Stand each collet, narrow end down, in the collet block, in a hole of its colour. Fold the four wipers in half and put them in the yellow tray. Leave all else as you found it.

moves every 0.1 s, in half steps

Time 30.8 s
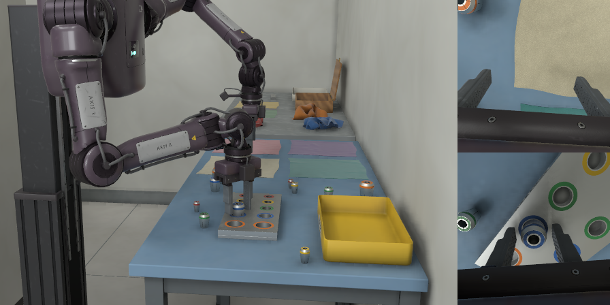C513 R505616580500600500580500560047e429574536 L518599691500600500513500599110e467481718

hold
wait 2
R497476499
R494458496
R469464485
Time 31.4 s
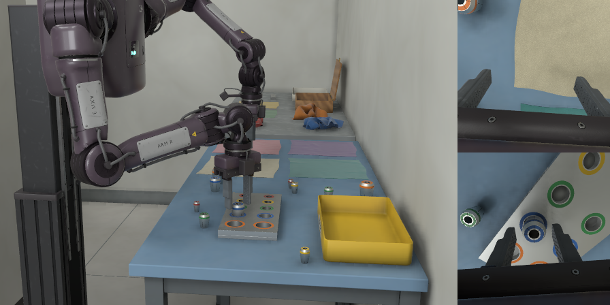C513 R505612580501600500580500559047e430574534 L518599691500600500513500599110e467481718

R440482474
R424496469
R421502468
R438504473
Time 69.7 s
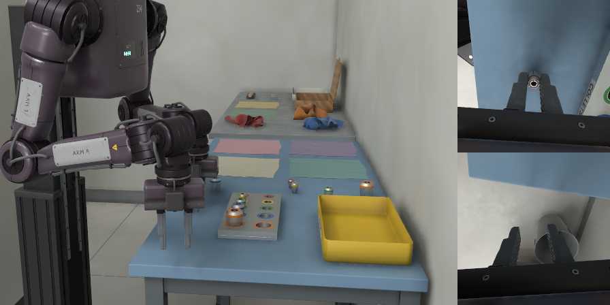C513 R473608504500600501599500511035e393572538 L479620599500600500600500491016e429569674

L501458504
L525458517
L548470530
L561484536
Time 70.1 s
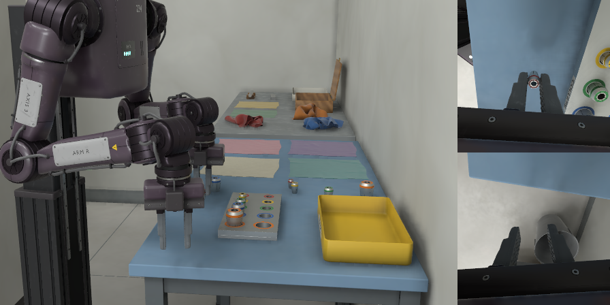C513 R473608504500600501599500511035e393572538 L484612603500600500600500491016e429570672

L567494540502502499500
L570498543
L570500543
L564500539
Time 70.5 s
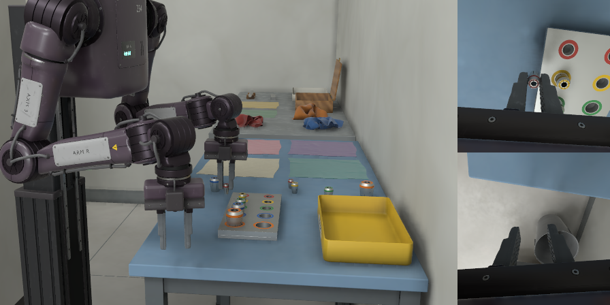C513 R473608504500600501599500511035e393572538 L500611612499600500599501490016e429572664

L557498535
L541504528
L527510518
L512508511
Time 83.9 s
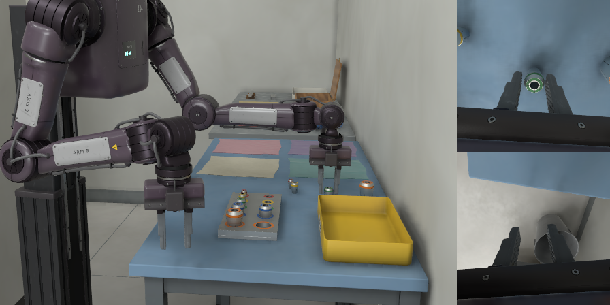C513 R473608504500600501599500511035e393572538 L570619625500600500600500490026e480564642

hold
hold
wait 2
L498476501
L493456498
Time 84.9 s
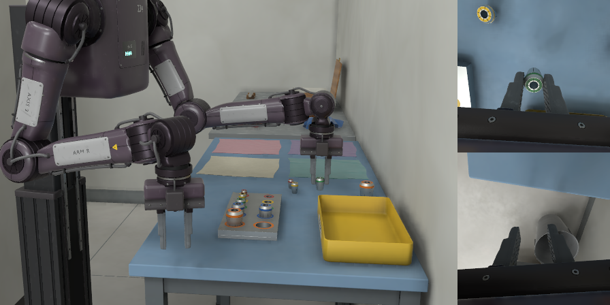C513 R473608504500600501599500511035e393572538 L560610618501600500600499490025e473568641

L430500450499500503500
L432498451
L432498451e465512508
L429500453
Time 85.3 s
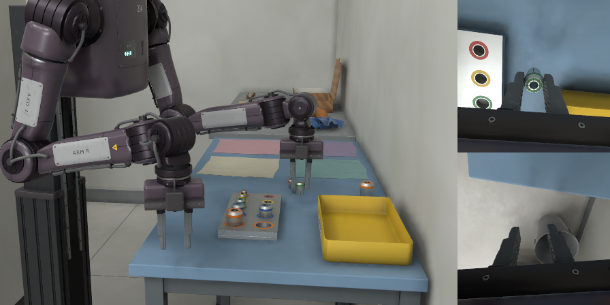C513 R473608504500600501599500511035e393572538 L545610607500600500600500490025e463572641

L429500453
L431498452
L436498456
L445500462
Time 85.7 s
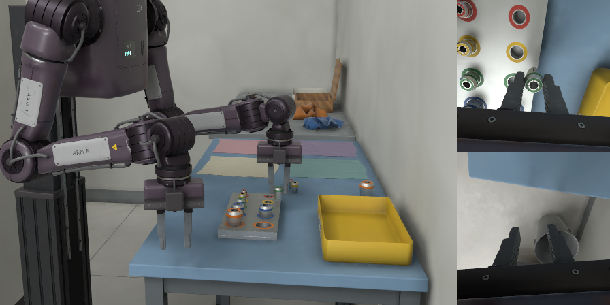C513 R473608504500600501599500511035e393572538 L530610596500600500600500491025e455574644

L456506471
L471510483
L485506493
hold
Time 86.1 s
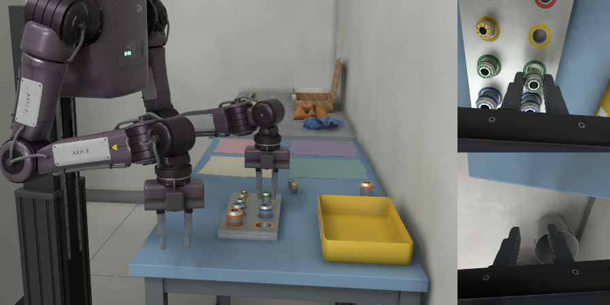C513 R473608504500600501599500511035e393572538 L523612592500600500600500490025e452574645

hold
hold
L500502500
L500506500
L501510502
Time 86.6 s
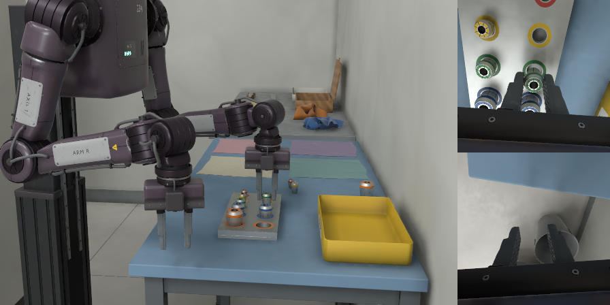C513 R473608504500600501599500511035e393572538 L524613591500600500600500490025e453574644

L499514503
L499514503
L498512501
L498510501
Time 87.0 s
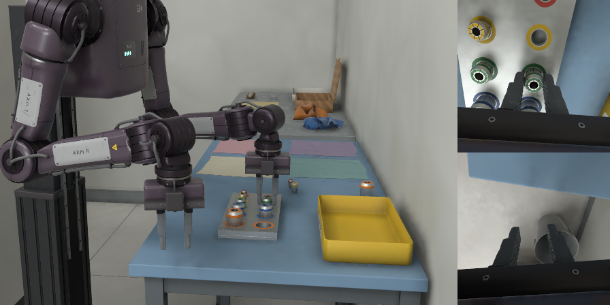C513 R473608504500600501599500511035e393572538 L524616591500600500600500490025e452574644

L498506501
L499502503
hold
hold
hold
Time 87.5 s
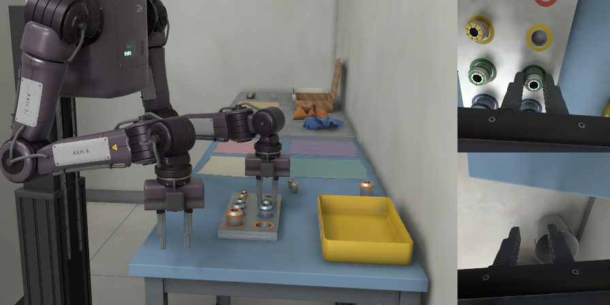C513 R473608504500600501599500511035e393572538 L524617591500600500600500490025e452574644

L498498501500502500515
hold
hold
hold
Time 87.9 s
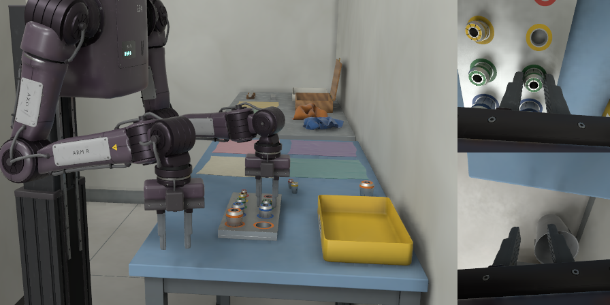C513 R473608504500600501599500511035e393572538 L524617591500600500599500489034e452574644

hold
L499500503
hold
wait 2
L498474501
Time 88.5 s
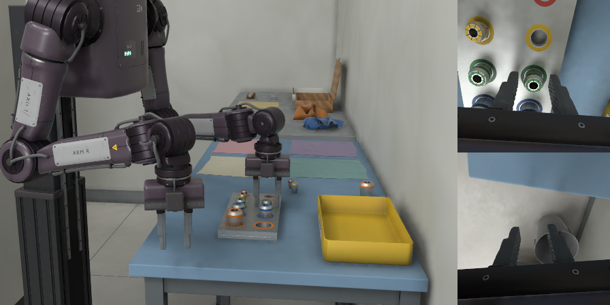C513 R473608504500600501599500511035e393572538 L524617591500600500599500489040e452574644

L500454506
L516462535
L531480565
L536494581500498500500
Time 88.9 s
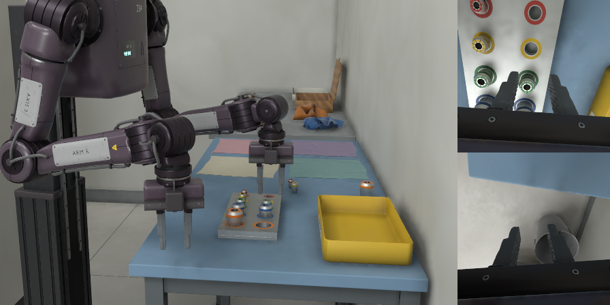C513 R473608504500600501599500511035e393572538 L527610598500600500599500489040e453574645

L540500584
L540502584
L540502584
L540502584501500497500
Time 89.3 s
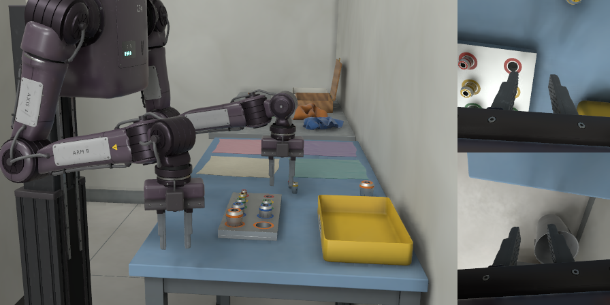C513 R473608504500600501599500511035e393572538 L537610617499600500600500490040e453574646

L539502582
L535500577
L532500567
L525500555
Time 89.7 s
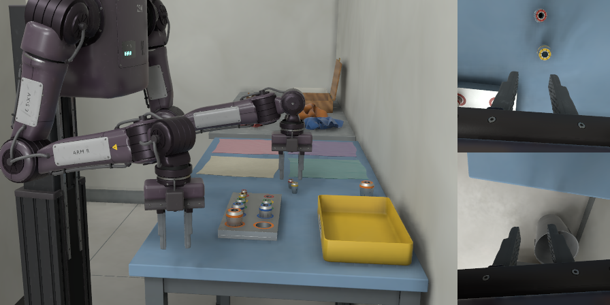C513 R473608504500600501599500511035e393572538 L545611634500600500600500490040e457573647

L518500540
L507500521
hold
L498498501
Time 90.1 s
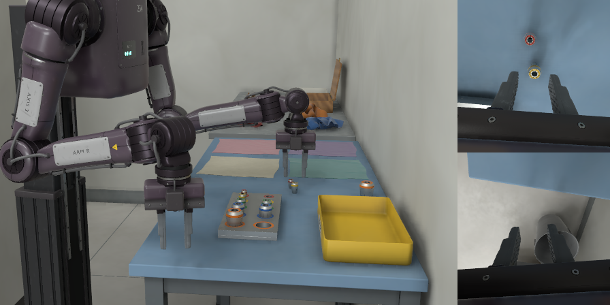C513 R473608504500600501599500511035e393572538 L547611639500600500600500490040e458573648

hold
L498502501
L499514498
L499528498
L499536498
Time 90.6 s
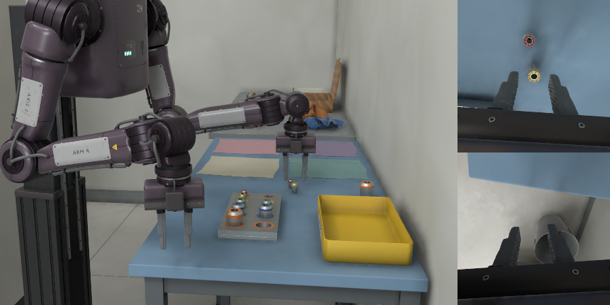C513 R473608504500600501599500511035e393572538 L548615639500600500600500490040e458573648

L500534500500498500500
L498520501
L498504501500500500500
hold
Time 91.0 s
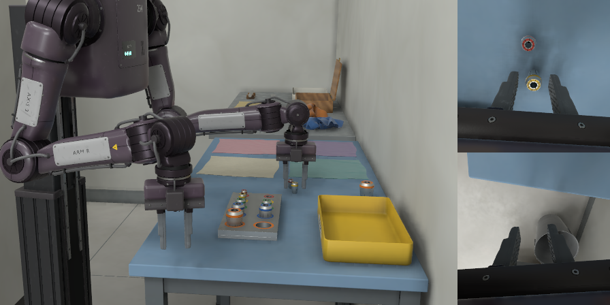C513 R473608504500600501599500511035e393572538 L548619639500600500600500491040e458573648

hold
L498498501500500500471
hold
hold
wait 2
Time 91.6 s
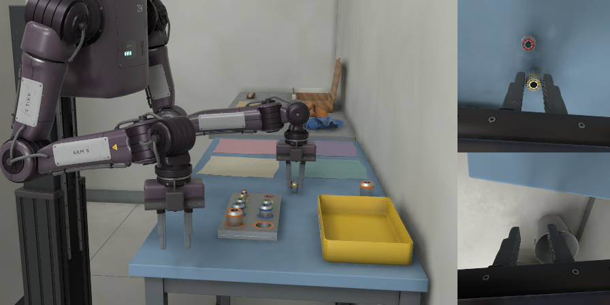C513 R473608504500600501599500511035e393572538 L548619639500600500600500491020e458573647

hold
hold
hold
L497476499
L494454496
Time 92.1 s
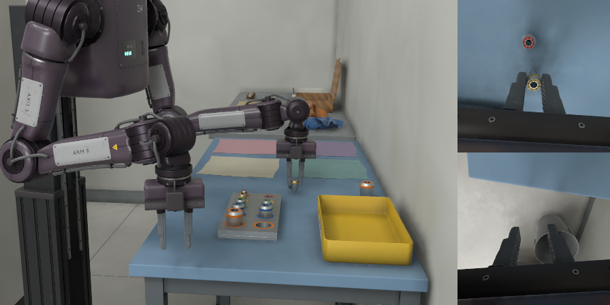C513 R473608504500600501599500511035e393572538 L548616639500600500600500491020e458573647

L479456471
L461472444
L452486430e476504504
L449494425e476504504
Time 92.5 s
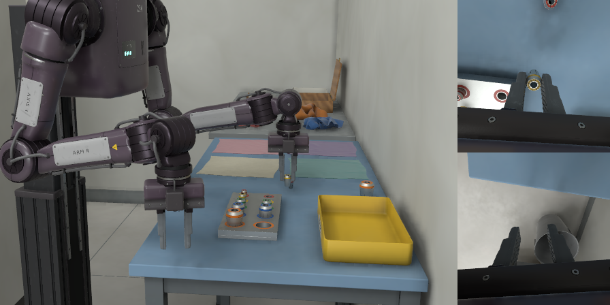C513 R473608504500600501599500511035e393572538 L540611626500600501600500491020e454574648

L449500425e477504502
L449500427498502501500e481502500
L453498432
L459500438
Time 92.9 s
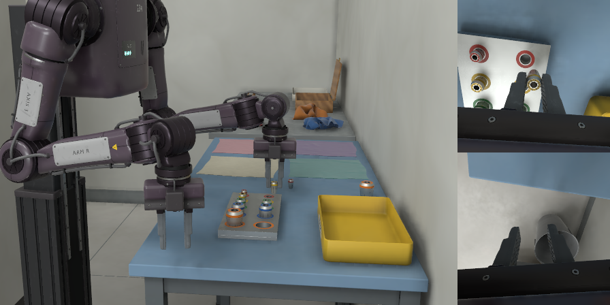C513 R473608504500600501599500511035e393572538 L529611610500600500600500490020e450574649

L467506454
L478510472
L489508487
hold
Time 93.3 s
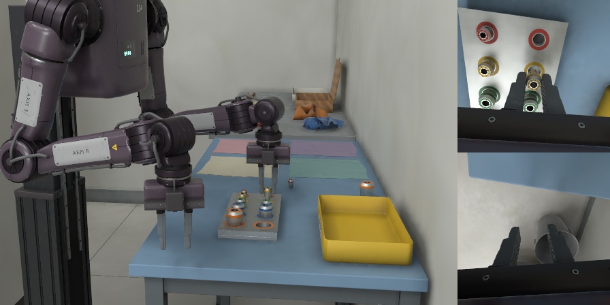C513 R473608504500600501599500511035e393572538 L525613604500600500600500490020e448575648

hold
L498498501
hold
L498502501
L501506502
L501510502
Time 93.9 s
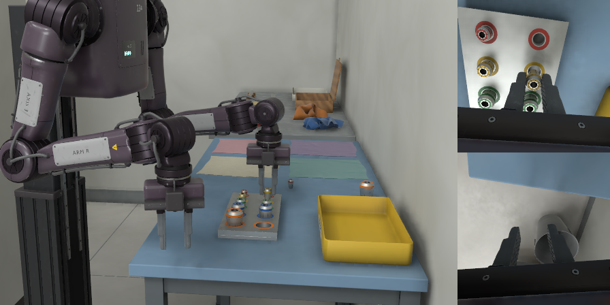C513 R473608504500600501599500511035e393572538 L526613604500600500600500490020e448575648

L500510500
L498512501
L498512501
L499510503
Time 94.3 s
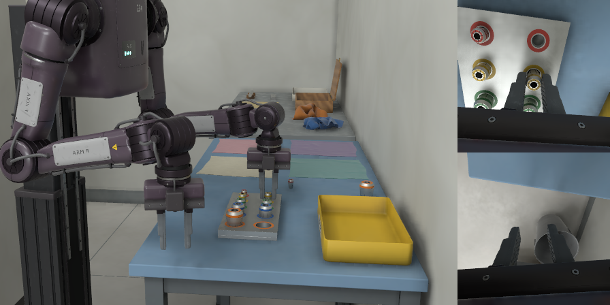C513 R473608504500600501599500511035e393572538 L526616604500600500600500490020e448575648

L497506503
hold
hold
hold
L500498500500500500515
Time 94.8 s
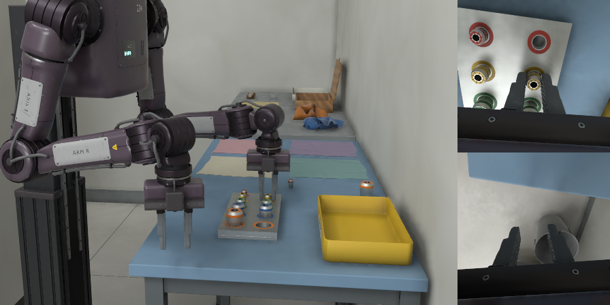C513 R473608504500600501599500511035e393572538 L526617604500600500600500490020e447575648

hold
hold
hold
hold
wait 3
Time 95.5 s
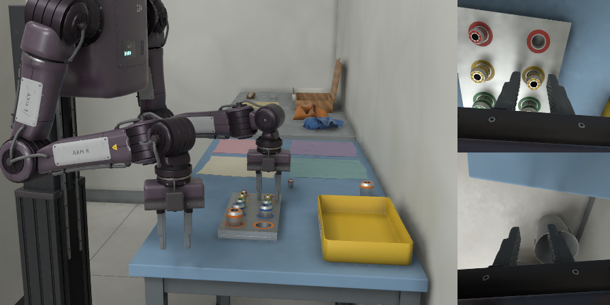C513 R473608504500600501599500511035e393572538 L526617604500600500600500490035e448575648

L499476503
L501456508
L512466534
L527484565
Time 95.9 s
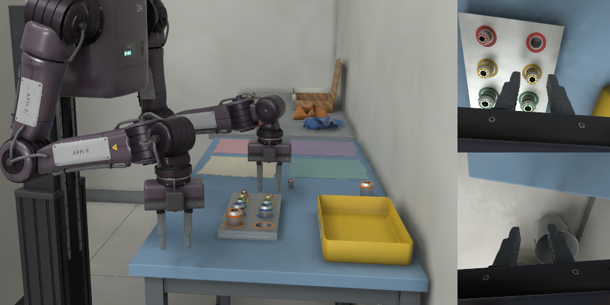C513 R473608504500600501599500511035e393572538 L527611607500600500600500490035e449575648

L532496580
L534502581
L534504581
L534502581
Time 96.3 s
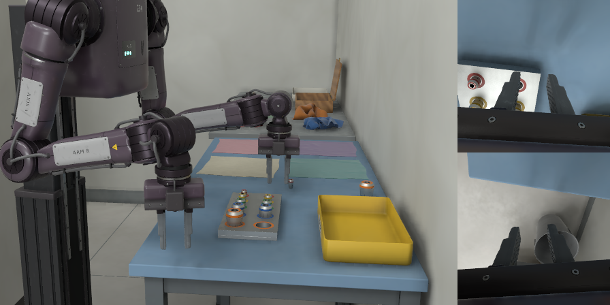C513 R473608504500600501599500511035e393572538 L535611625500600499600500490035e449574648

L533502582
L532502580
L530502574501498497500
L527502567
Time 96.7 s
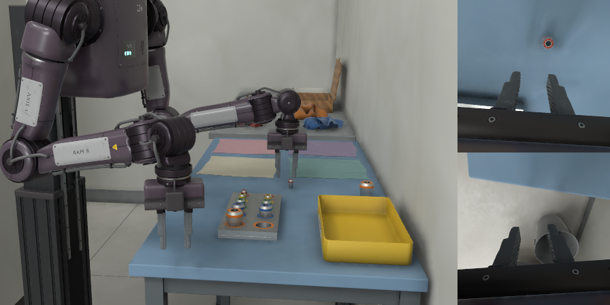C513 R473608504500600501599500511035e393572538 L542612642500600500600500491035e453574648

L523502553
L515500537
L507498519
hold
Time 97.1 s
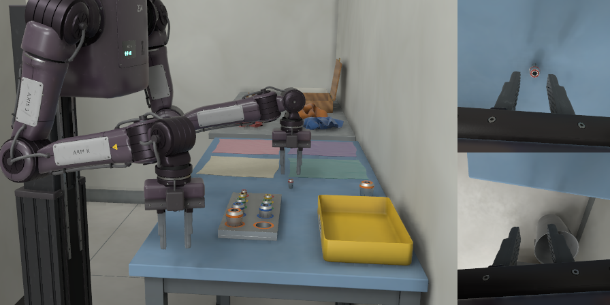C513 R473608504500600501599500511035e393572538 L546612651500600500600500491035e457573649

L498498501
hold
L498502501
L500514500
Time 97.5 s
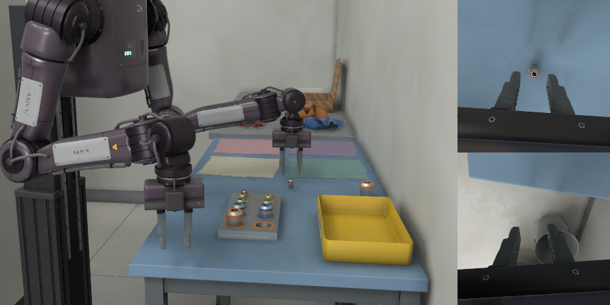C513 R473608504500600501599500511035e393572538 L546613651501600500600499491035e457573649

L499526498500502500500
L497532499
L497532499
L498518501500500500500
